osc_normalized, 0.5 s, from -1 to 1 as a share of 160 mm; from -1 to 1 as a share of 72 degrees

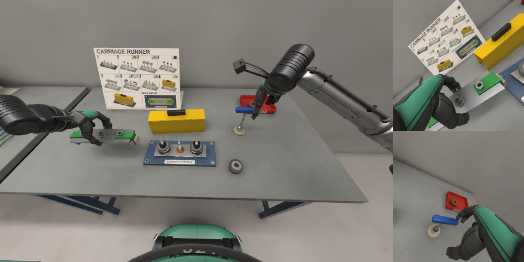R 515 -207 977, 2 1 -100, 91 -42 1, 68, tips 15 6 125, 24 89 125, 6 88 125, -10 40 66, -21 39 59. L 427 347 920, 1 -1 -100, -100 -1 -1, 52, tips 15 -12 124, 24 -79 125, 7 -79 125, -10 -43 56, -22 -42 51. Base. Camera 139 2 1288, 65 2 -76, 2 -100 0

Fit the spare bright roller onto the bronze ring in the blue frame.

[-0.556, 0.230, -0.345, -0.010, 0.004, -0.079, -0.41, 0.000, 0.000, 0.000, 0.000, 0.000, 0.000, 0.000, 0.000, 0.000, 0.000, 0.000, 0.000, 0.000, 0.000, 0.000, 0.000, 0.000, 0.000, 0.000, 0.000, 0.000, 0.22, 0.000, 0.000, 0.000, 0.000, 0.000, 0.000, 0.000, 0.000, 0.000, 0.000, 0.000, 0.000, 0.000, 0.000, 0.000, 0.000, 0.000, 0.000]
